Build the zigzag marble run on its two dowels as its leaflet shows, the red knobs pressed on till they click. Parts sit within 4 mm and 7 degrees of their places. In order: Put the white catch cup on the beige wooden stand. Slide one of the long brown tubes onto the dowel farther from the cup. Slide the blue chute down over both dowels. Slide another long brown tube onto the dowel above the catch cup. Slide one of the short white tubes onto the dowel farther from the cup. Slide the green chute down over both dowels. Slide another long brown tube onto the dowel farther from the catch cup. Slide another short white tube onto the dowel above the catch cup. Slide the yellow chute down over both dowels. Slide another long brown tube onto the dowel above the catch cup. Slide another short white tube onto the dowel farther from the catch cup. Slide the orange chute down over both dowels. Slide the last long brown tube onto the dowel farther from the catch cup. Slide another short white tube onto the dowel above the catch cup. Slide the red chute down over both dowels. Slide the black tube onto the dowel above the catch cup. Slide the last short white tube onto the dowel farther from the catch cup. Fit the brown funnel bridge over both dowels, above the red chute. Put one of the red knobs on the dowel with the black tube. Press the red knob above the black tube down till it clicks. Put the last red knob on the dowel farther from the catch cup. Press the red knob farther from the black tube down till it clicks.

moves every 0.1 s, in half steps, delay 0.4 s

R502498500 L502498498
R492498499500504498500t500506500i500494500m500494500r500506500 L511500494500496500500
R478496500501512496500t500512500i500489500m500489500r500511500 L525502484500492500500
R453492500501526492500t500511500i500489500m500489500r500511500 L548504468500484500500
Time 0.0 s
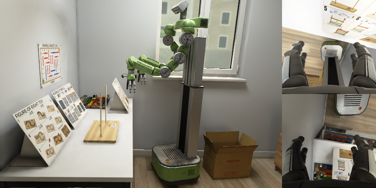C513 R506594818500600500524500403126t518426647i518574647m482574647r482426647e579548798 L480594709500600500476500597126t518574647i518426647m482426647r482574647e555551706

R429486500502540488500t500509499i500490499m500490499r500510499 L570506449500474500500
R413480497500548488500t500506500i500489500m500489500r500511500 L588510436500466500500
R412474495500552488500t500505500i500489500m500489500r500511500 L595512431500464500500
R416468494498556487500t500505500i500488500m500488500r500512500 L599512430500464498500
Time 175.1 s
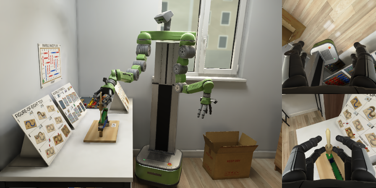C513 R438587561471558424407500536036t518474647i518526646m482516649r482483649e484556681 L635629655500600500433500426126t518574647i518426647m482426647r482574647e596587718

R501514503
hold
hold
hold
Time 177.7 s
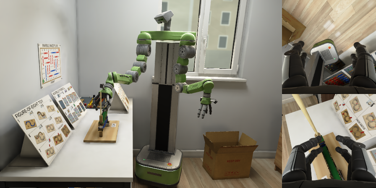C513 R432598577474573437408500538036t518474647i518526646m482526647r482474647e482560687 L635629655500600500433500426126t518574647i518426647m482426647r482574647e596587718

R438484567531514484500
R441486574530518483500
R443486581530520483500
R445490593527522484500
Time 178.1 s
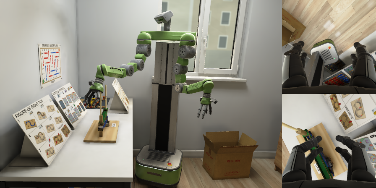C513 R418595588480589458411500545036t518474647i518526646m482526647r482474647e472547681 L635629655500600500433500426126t518574647i518426647m482426647r482574647e596587718

R450490603523524485500
R457496614518528485500
R461498618516532486500e472504543
R470504623513532488500e481520553
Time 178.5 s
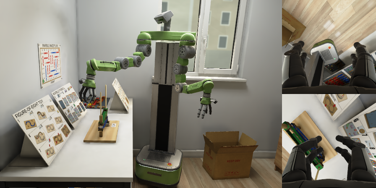C513 R405593604487597480417500556036t518474647i518526646m482526647r482474647e461532678 L635629655500600500433500426126t518574647i518426647m482426647r482574647e596587718

R474504625510534491500
R481508627507534492500
R485510629504536495500
R490512628503536497500
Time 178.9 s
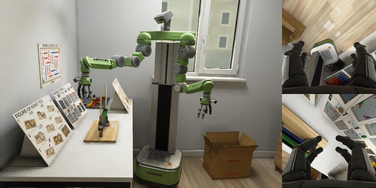C513 R395593628494600494431500572036t518474647i518526646m482526647r482474647e454529685 L635629655500600500433500426126t518574647i518426647m482426647r482574647e596587718

R492514629503536499500
R494514628500536500500e523538570
R497516626499538502500
R497518626501538503500
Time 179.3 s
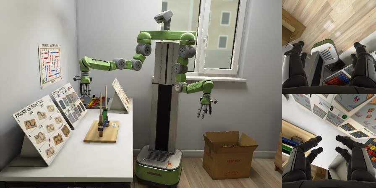C513 R391595654498600498451501587036t518474647i518526646m482526647r482474647e454535700 L635629655500600500433500426126t518574647i518426647m482426647r482574647e595586718

R500518623501538504500
R501518621500538506500
R501520621502538507500
R499520619502536505500
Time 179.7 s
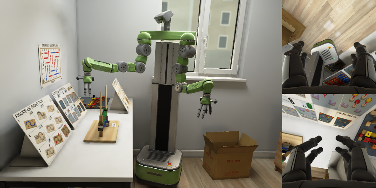C513 R389598681497600499476501597036t518474647i518526646m482526647r482474647e459543715 L635629655500600500433500426126t518574647i518426647m482426647r482574647e596586718

R498520618502536507500e525528543
R498520616502536507500e522526540
R499520614504538508500e519520535
R496520616504538506500e514514533
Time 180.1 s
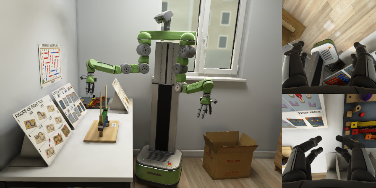C513 R389602707493600500504501600036t518474647i518526646m482526647r482474647e466548728 L635629655500600500433500426126t518574647i518426647m482426647r482574647e596586718

R497522614504536506500e508516531
R495522613504536506500e504514529
R493522612504536506500e498512529 Le500500500
R490520609504538506500e492508529
